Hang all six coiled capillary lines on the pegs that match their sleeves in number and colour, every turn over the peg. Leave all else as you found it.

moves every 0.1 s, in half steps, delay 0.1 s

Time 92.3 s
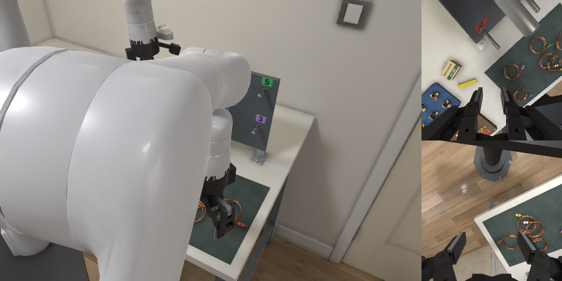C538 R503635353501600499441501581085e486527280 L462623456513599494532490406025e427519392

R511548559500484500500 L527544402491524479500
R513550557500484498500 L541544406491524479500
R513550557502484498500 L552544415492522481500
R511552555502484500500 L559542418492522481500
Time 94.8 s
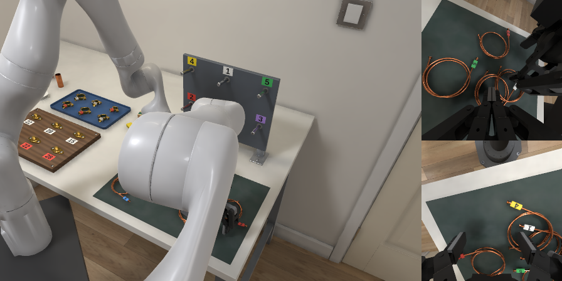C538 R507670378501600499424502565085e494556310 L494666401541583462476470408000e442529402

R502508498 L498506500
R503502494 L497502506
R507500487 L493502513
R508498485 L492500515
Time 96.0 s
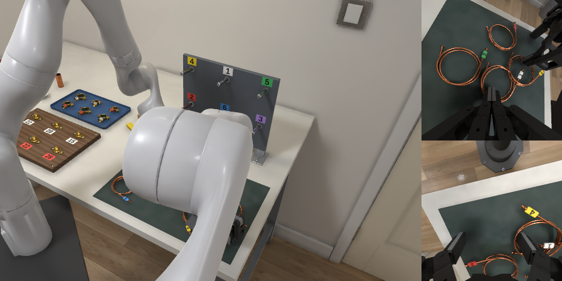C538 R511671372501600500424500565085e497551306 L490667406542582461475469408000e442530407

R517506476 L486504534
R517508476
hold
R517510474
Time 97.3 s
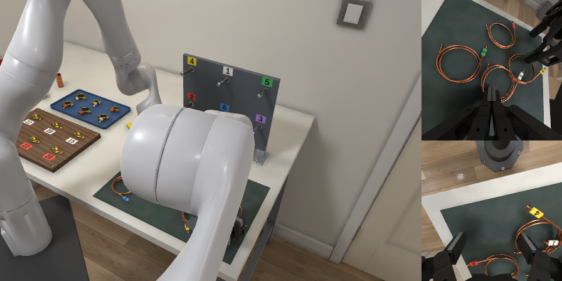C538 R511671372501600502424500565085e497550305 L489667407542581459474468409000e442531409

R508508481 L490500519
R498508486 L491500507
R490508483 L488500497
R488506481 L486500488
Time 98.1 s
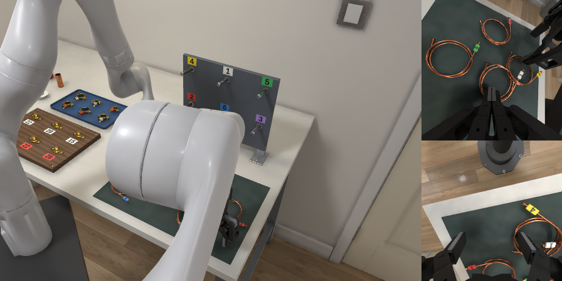C538 R507669370502600499424502565085e493549305 L486666402542583462476470408000e440528405

R484466504500520500460 L508468501512502501500
R478486505502532498460 L515482506524502499522
R478496505502536498500 L519492508530502498500
R479494507504536498500 L520498512532502498500
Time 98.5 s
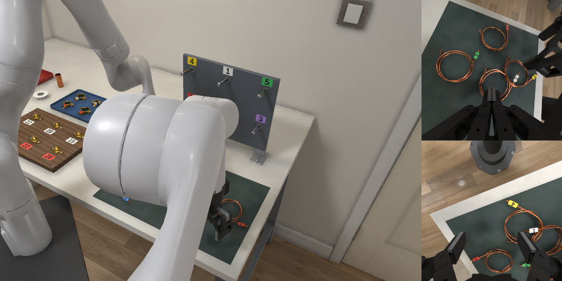C538 R504663371503600499437502578081e490546303 L488661403542587472475482405000e434523396

R478494505504538498460 L515500508528502499500
R474494505502538498461 L511500505520500500500
R478494505502536498500
R478496505502534500500 L500502502504500500500
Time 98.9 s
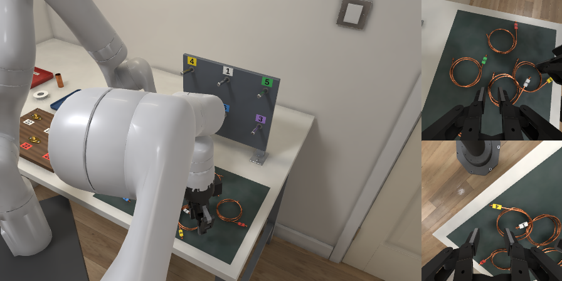C538 R498662372504600501462501593039e483545303 L491660405542590488474499403022e430520389

R484496502502528500500
R488496503502520498500
R494498503
R494500501500502500500
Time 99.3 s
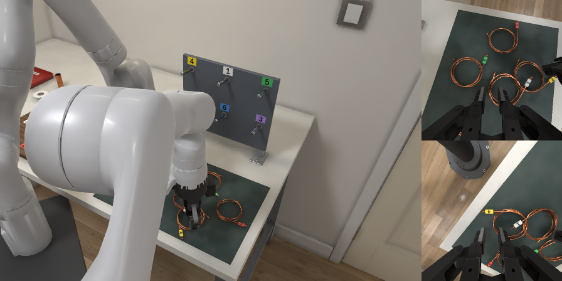C538 R496661373505600501480500598023e479545304 L491661405542590488474500404022e430520388

R500500500
hold
hold
R500510502500502504500e499506506 L500502500500498496500
R500518504499504506500e505512511 L500506502497496492500
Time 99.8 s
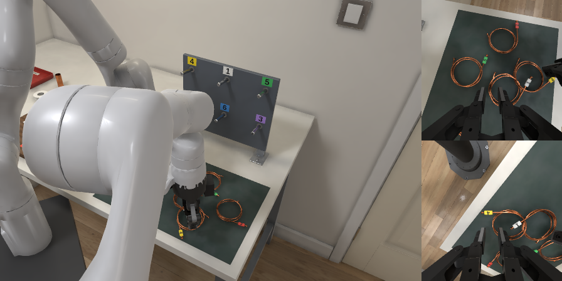C538 R495661373505600501481500598023e479545304 L491661405543590489474500403022e430520388

R502524504 L498510502497496492500
R500522504 L498512502497494490500
R500522500500500502500 L498512500497494490500e516510516
R500520500500500502477 L499516506499496492500e525512511
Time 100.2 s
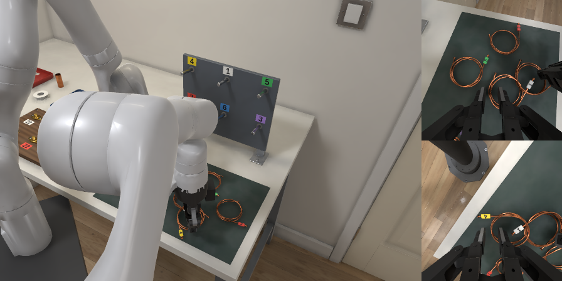C538 R495666374502600500482500598023e480548306 L491663405549586488478499402022e431521392

R502516500 L500522502
R498512500 L498524502500498498478
R500504500 L500514500
hold
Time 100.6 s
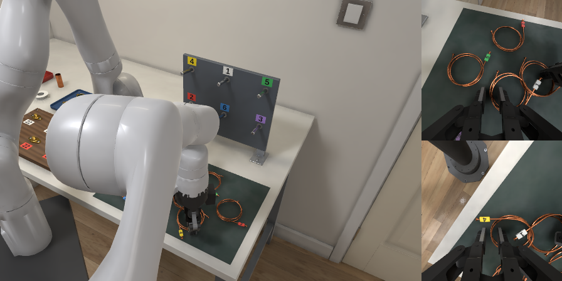C538 R495669374502600500482500598013e480549307 L491667406552585489479500402022e437524395

hold
hold
hold
hold
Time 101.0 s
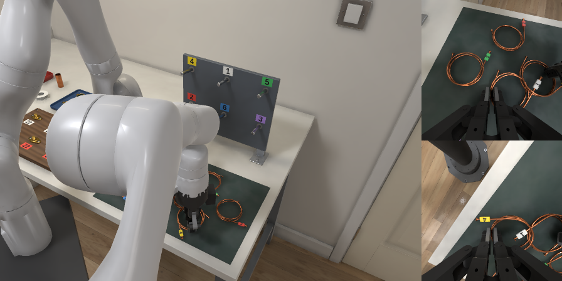C538 R495669374502600500482500598003e480549307 L491668406552585489479500402004e438524395

hold
L500500502
hold
hold
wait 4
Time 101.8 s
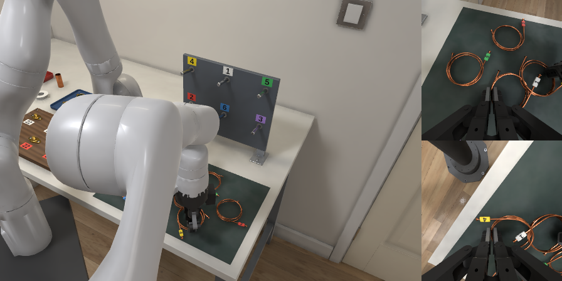C538 R495669374502600500483500598003e480549307 L491668406552585489479500402004e438524395

hold
hold
hold
hold
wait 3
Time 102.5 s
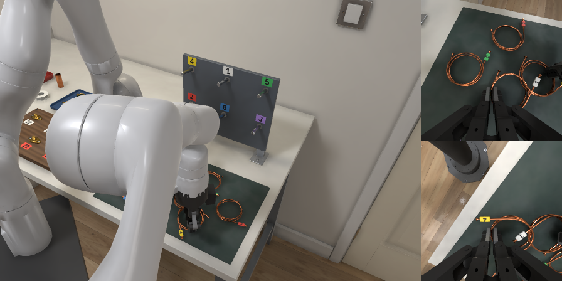C538 R495669374502600500483500598003e480549307 L491668406552585489479500402004e438524395

hold
hold
hold
hold
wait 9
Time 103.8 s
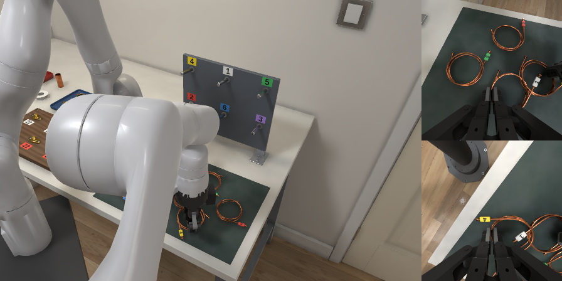C538 R495669374502600500483500598003e480549307 L491668406552585489479500402004e438524395

hold
hold
hold
hold
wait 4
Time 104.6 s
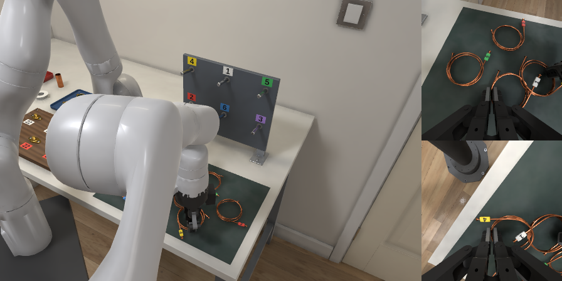C538 R495669374502600500483500598003e480549307 L491668406552585489479500402004e438524395

hold
hold
hold
hold
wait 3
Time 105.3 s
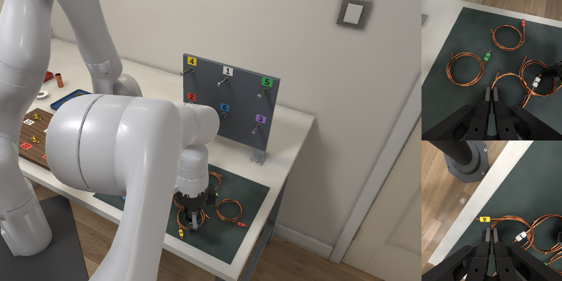C538 R495669374502600500483500598003e480549307 L491668406552585489479500402004e438524395

hold
hold
hold
hold
hold
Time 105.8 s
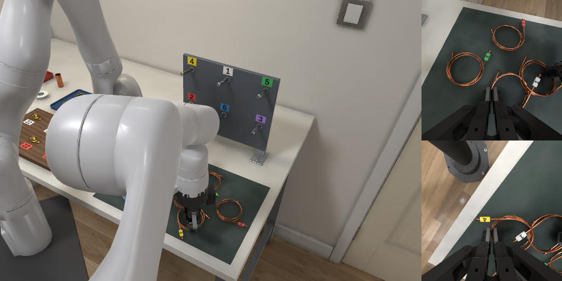C538 R495669374502600500483500598003e480549307 L491668406552585489479500402004e438524395

hold
hold
hold
hold
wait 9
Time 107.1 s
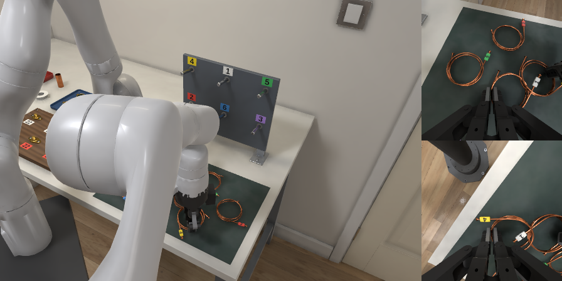C538 R495669374502600500483500598003e480549307 L491668406552585489479500402004e438524395

hold
hold
hold
hold
hold
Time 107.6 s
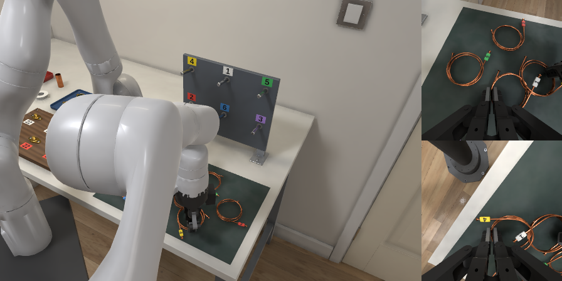C538 R495669374502600500483500598003e480549307 L491668406552585489479500402004e438524395

hold
hold
hold
hold
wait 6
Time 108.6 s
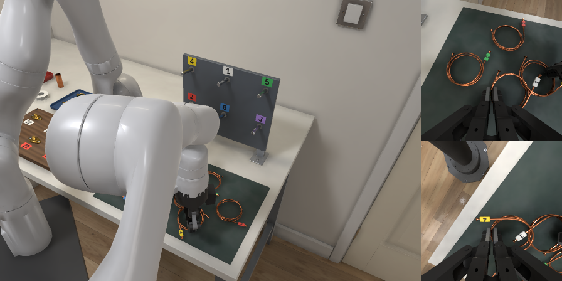C538 R495669374502600500483500598003e480549307 L491668406552585489479500402004e438524395

hold
hold
R500502500500500500500
hold
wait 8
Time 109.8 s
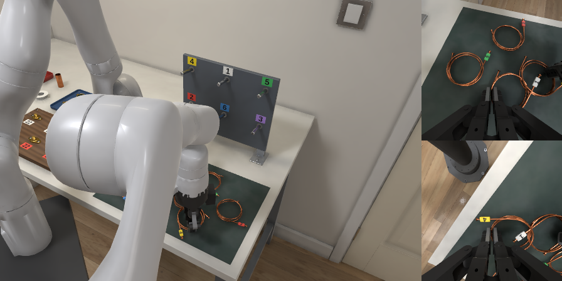C538 R495669374502600500483500598003e480549307 L491668406552585489479500402004e438524395

hold
hold
hold
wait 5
R500502500500494498500 L502500502500504500500
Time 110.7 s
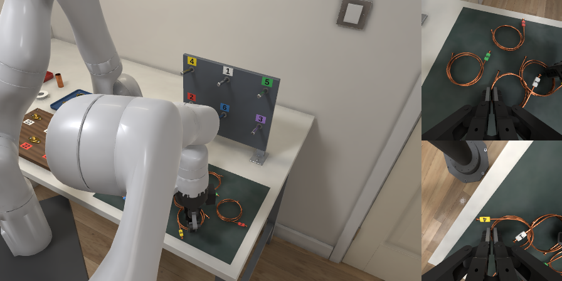C538 R495669374502600500483500599003e480549307 L491668406552585489479500402004e438524395

R500500502500488498500 L502500502500510500500
R500500502502478496500 L506500499500516500500
R498500504501472494500 L508500499500520500500
R499500506501468494500 L508500499500524500500
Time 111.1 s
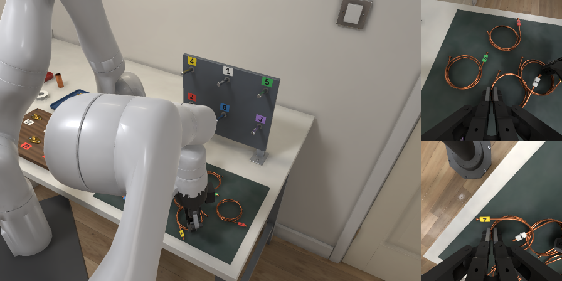C538 R495669374504600501471500596003e480549307 L491667406551585484470500404004e438525397

R499500508501466494500 L508500499500526500500
R499500506501466494500 L508502497500526500500
R499500506501466494500 L506502497500524500500
R499498506499466494500 L508500497500524500500
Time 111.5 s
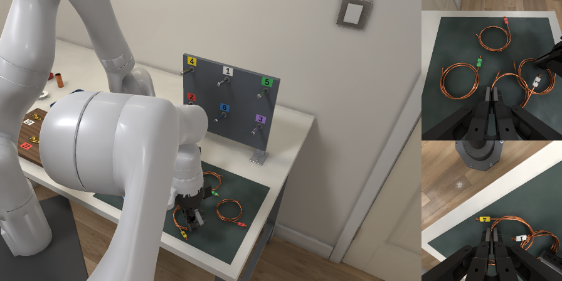C538 R495669376509600503448502585003e480548306 L493668405546585475453500412003e439526400

R499498506499468492500 L508500497500524500500
R499498508501468492500 L506500497498524500500
R497498508501466494500e492496497 L505500495498524500500
R497498508499466494500 L508500497500524500500
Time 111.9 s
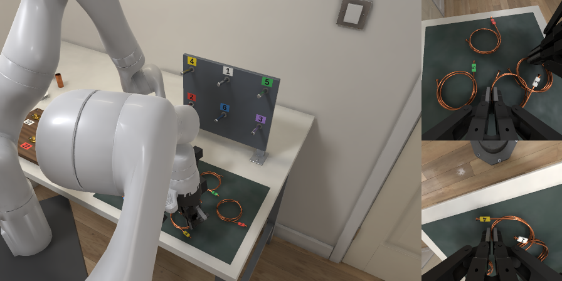C538 R495668377513599506428505569003e479547306 L494667405541585467437500422003e442529402

R497498508499468492500 L507502495500524498500
R497498510499468492500 L507500495500524498500
R495498511499466494500 L507500495500524500500
R495498511497466494500 L507500493498524500500
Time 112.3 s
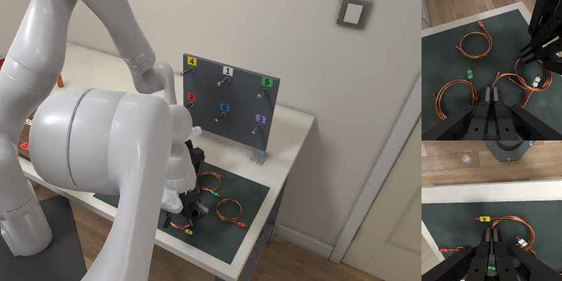C538 R494668379517598509413510549003e478547306 L496667404534585460424500435003e445531404

R495498511497468494500 L505500493498526500500
R493498513497468494500 L505500495500524500500
R495500511499470494500 L507500493500522500500
R497500508500478496500 L505500495498516498500
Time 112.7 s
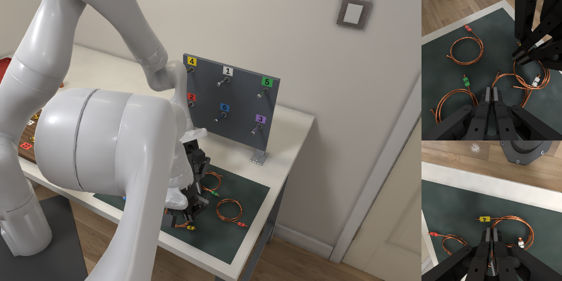C538 R493667381518598512404515525003e479547306 L497668403525585454413500451004e449534405

R497500504500488498500 L504500498498508498500
hold
R498502500500498500500
hold
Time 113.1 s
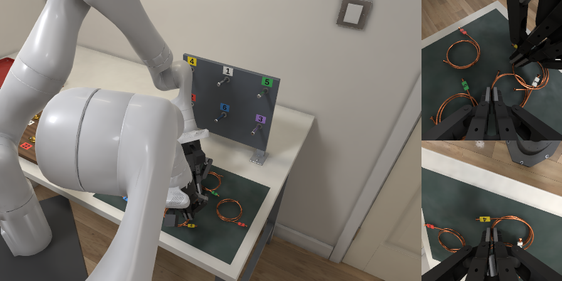C538 R493667382519597513403517518003e479547305 L497668402523585452410500456003e451535406

hold
hold
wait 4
L502498500500500500500
hold
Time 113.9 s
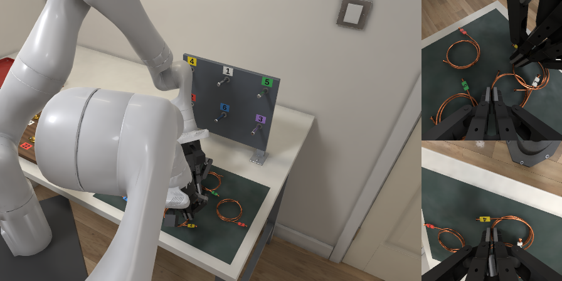C538 R493667382519597514403517517003e479546305 L497668402523585452410500456003e451535406

hold
hold
hold
hold
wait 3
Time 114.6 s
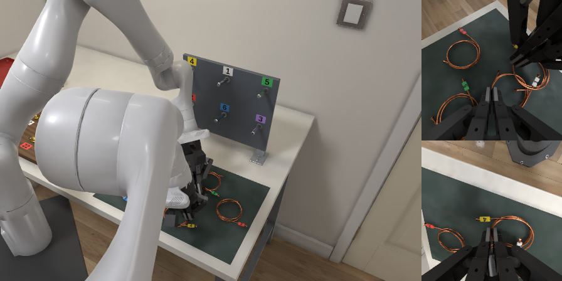C538 R493667382519597514403517517003e479546305 L497668402522585453410499456003e451535405

hold
R500502500502500498500 L504500498500516498500
R500504500504500498515 L505500493500528498500
L503500494498520500500
L500500496
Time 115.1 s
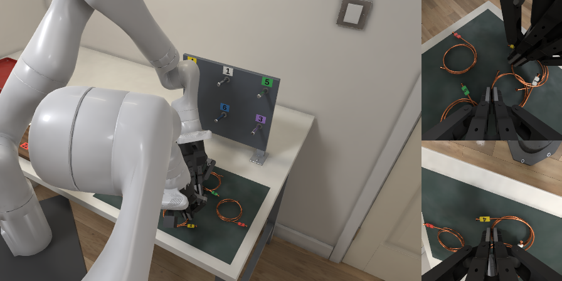C538 R492668382520597515403518517003e479546305 L498668402517585451405500468003e452536406

hold
hold
hold
R500496500
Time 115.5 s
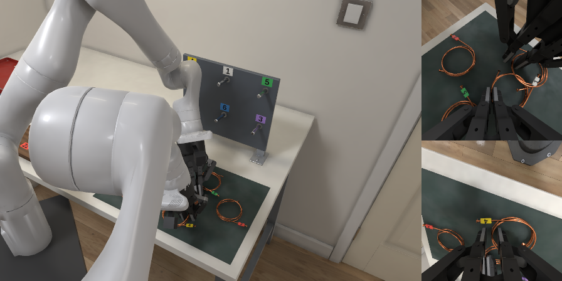C538 R493668382520597515403518517018e478546305 L498668401517585450405500469003e453537406

R498484498
R496470497500502500500
R493470495502512502500
R493482491505526505500e482486488
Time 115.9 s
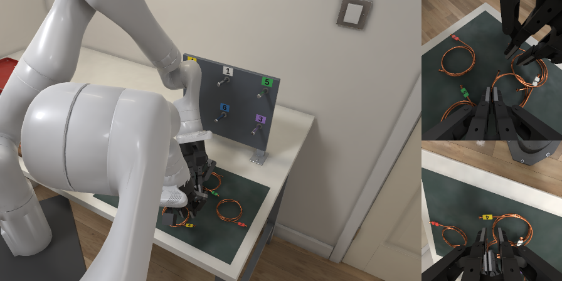C538 R492664381520597515403517520018e478544303 L498668401516585450405500469003e453537406

R494492487505542507500e473490493 L500500500502500502500
R494498487507554511500e475494495 L500502500504500502500
R492500485507558511500 L502500500504500502500
R492500487507560511500 L502500500504500502500
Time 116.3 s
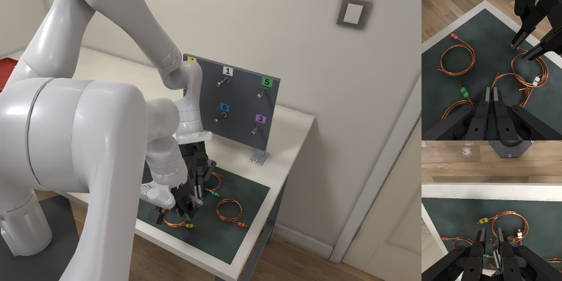C538 R491662379519597513415509552018e474542302 L498668401516586451405500469003e453537405

R488500487507560509500 L502500500506500501500
R489502489505560509500 L500500500506500503500
R487502491505560509500 L500498500506500503500
R487502493505560509500 L500500500506502501500
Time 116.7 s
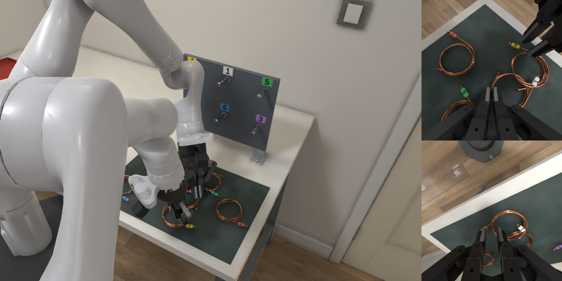C538 R488662376517598510447500585018e469542302 L498668401514588455405499469003e453536402

R483502494505558509500e476506505 L500500500504502502500
R486502498503558510500e475508507 L500500498502500502500
R486500500503560508500 L500500498502500502500
R484500502503560508500 L500500500
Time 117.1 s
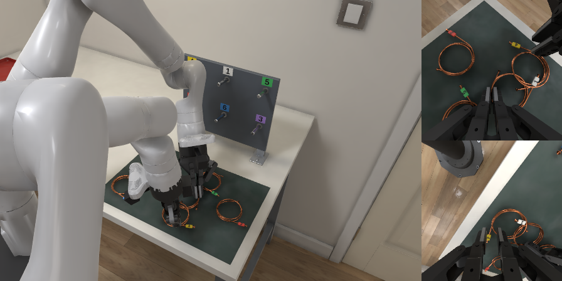C538 R485662375513599506491495599018e464543303 L498668401513589457405499469003e453535400

R482502502503558508500
R487502506503558508500
R485502506501558508500
R485502508501558506500
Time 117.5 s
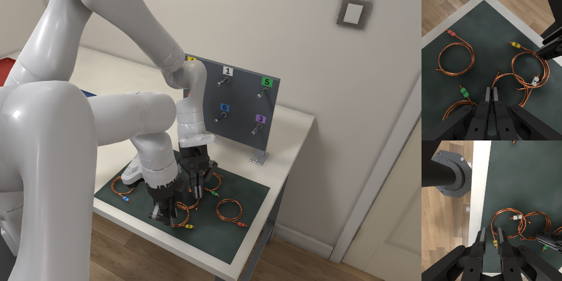C538 R482663376510599503537493593018e461546305 L498668401513590458405499470003e453535399

R487502510499558506500e470526518
R489500511499558506500e454534522
R492502515499562506500e450542524
R488502518499566506500e449552528
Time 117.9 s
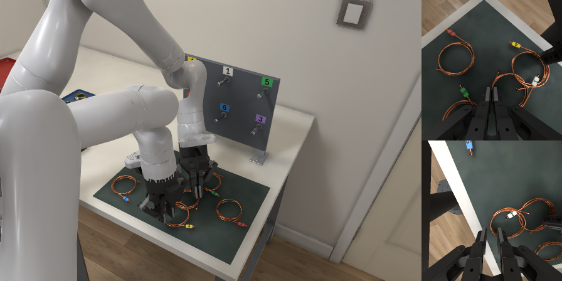C538 R479663378505600499575497567018e454551309 L498668401512590458405499470003e453535399

R492502517498558504500e465546524
R495502513498540502500
R499502506500522502500
R500502502500508502500
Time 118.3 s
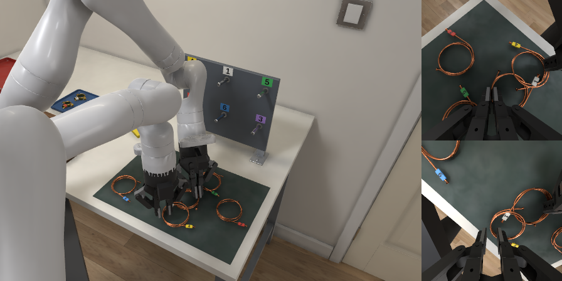C538 R477663381502600497594499534018e447560314 L498668401512590458405499470003e453535399

R500498500
hold
hold
R500500500
hold
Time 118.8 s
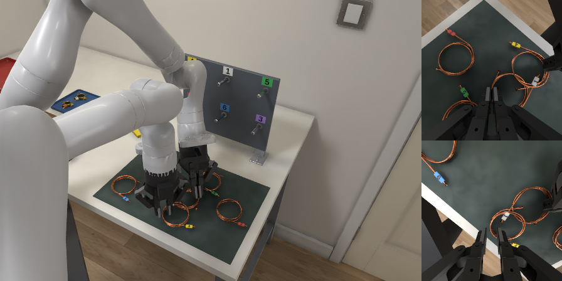C538 R477663381501600497595500532018e448561314 L498668401513590458405499470003e453535399

hold
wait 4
R498512502
R496524502
R496530500
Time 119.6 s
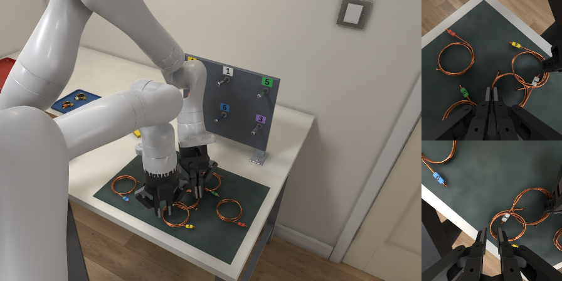C538 R477665382501600497595500533018e448561314 L498668401513590458405499470003e453535399

R500522500
R500514500
hold
hold
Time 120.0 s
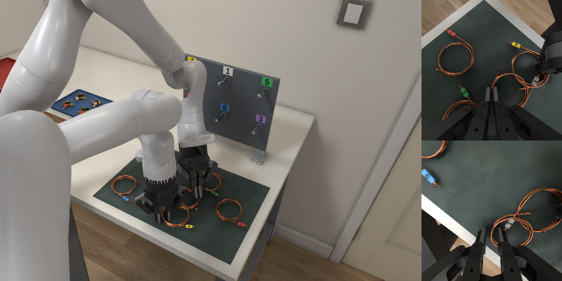C538 R477669382501600497595500532018e447563315 L498668401513590458405499470003e453535399

R500500500500500500482
hold
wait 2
R500502500
hold
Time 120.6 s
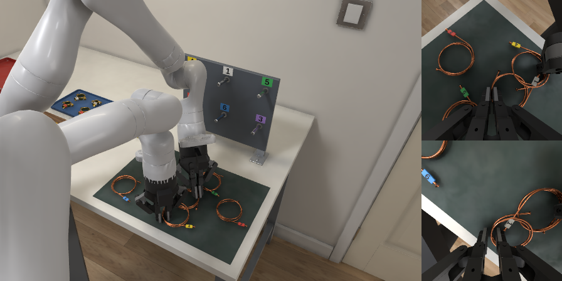C538 R477669382501600497595500532008e447563315 L498668401513590458405499470003e453535399

hold
hold
hold
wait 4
R500500498500492498500
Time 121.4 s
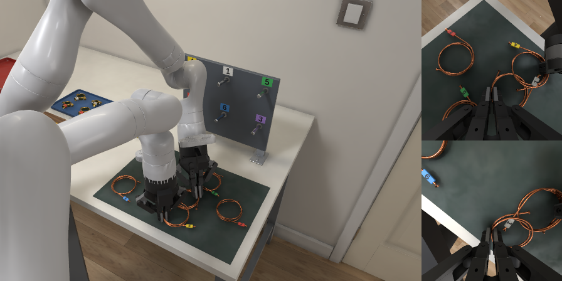C538 R477669382501600497595500532003e447563315 L498668401512590458405499470003e453535399

R502500496500482498500
R503498492498466496500
R505498487497452494500 L502500500500502500500
R505498487497446494500
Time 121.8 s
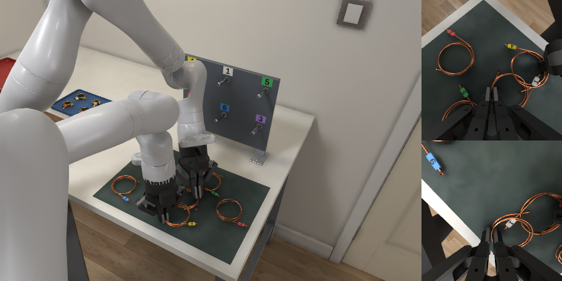C538 R477669380504600496587498550003e447562315 L498668401512590458405499470003e453535399

R507498487497444494500e491486489
R509498489495444493500 L500500498500502500500
R509500491495442493500
R511500493497442492500 L500500500500502500500
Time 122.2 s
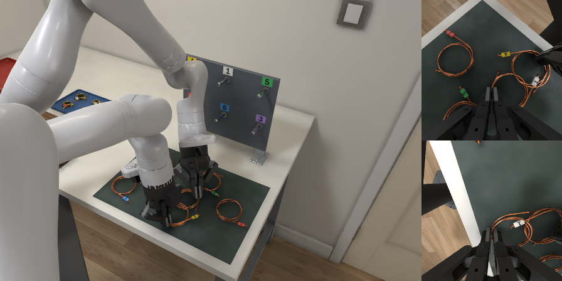C538 R479669378511599497557496582003e446559312 L498668401512590458404499472003e454535399

R513500492497444494500
R513500494495444493500 L500500500500502500500
R516500496495444493500e503486490
R514500498497444492500e505484489 L502500500500502500500
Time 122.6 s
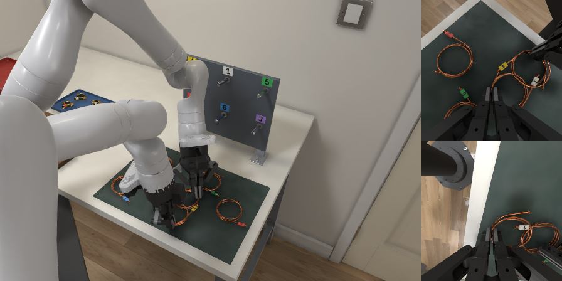C538 R482669376516599500516497599003e448554310 L498668401511590457404499473003e454535400

R516498500497442492500e511482489
R516498502495442493500e515484490 L502500498500502500500
R513498505495444495500e517484490
R511498507497444494500 L500500500500502500500
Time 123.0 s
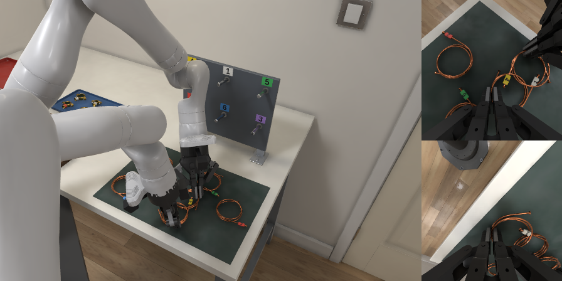C538 R485668376520598505473501596003e450551307 L498668401510590457403499475003e454536400

R511496509497444494500 L500500500
R511496511497442492500 L500500500500502500500
R511498511497442492500
R509498511497444494500 L502502500
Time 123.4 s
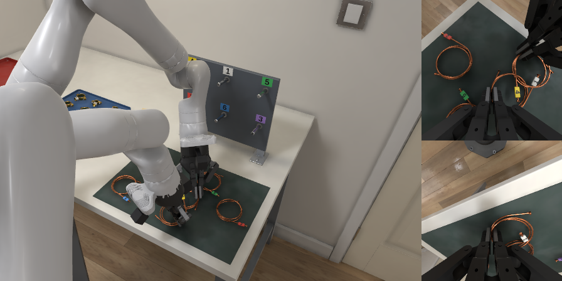C538 R488668378521597512434505575003e455547305 L498668401510590457403499476003e454536400

R510498513495444495500e530490496 L502502500500502500500
R508500513495446495500
R504500514497452494500 L500500500502502500500
R503500510500466496500e534494496
